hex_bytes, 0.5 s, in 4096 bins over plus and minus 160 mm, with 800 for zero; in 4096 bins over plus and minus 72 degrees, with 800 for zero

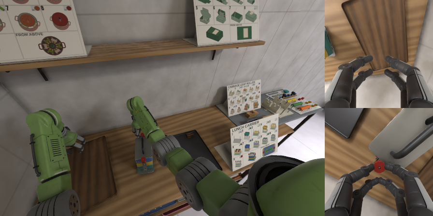R -147 665 520, 0 100 0, -56 0 -83, 19, tips 19 -16 146, 18 19 146, -18 4 145, -18 -5 145. L -454 572 347, -8 99 15, -98 -6 -17, 27, tips 18 21 147, 18 -21 147, -18 -22 147, -18 22 147. Base. Camera 1682, 0 65 76, 100 0 0

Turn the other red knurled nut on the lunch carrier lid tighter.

8197947FF7FE801B08F7E8037F380A80D7FA8028008008008008008008037FC7FC800800800C8F800800800800800800800800800800800800800800800
